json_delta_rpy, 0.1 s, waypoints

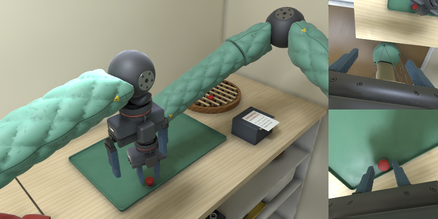R 677 66 42, 0 0 -100, -22 -98 0, 42. L 507 183 297, 0 0 -100, 0 -100 0, 110. Camera 32 442 769, 69 -48 -54, -59 -81 -4

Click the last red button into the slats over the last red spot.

{"right": {"position": {"x": 0.4, "y": -1.3, "z": -8.6}, "rotation": {"roll": 0.0, "pitch": -0.1, "yaw": 0.0}}, "left": {"position": {"x": -0.2, "y": -0.1, "z": 0.1}, "rotation": {"roll": 0.1, "pitch": -0.1, "yaw": 0.0}}}
